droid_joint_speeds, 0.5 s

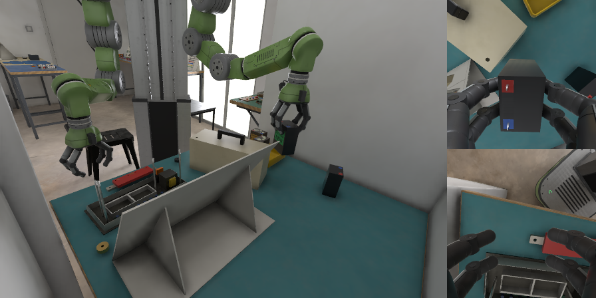R joints 4 -24 16 110 134 128 -9, 331 -218 92, -1 0 -100, -75 66 0, 60, tips 18 -37 138, 18 38 138, -18 38 139, -18 -38 139. L joints 36 -21 73 62 117 151 -6, 396 427 249, 0 1 -100, -4 100 1, 40, tips 18 28 146, 18 -28 146, -18 -28 146, -18 28 146. Torso joints 836. Base. Camera 1005 58 494, -87 22 -45, 21 98 7

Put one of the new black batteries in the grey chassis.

[0.00, 0.04, -0.07, 0.04, -0.01, 0.02, -0.01, 0.53, 0.000, 0.000, 0.000, 0.000, 0.000, 0.000, 0.000, 0.000, 0.000, 0.000, 0.000, 0.000, -0.76, -0.38, 0.28, 0.08, 0.03, -0.04, 0.23, 0.80, 0.000, 0.000, 0.000, 0.000, 0.000, 0.000, 0.000, 0.000, 0.000, 0.000, 0.000, 0.000, -0.001, 0.000, 0.000, 0.000]
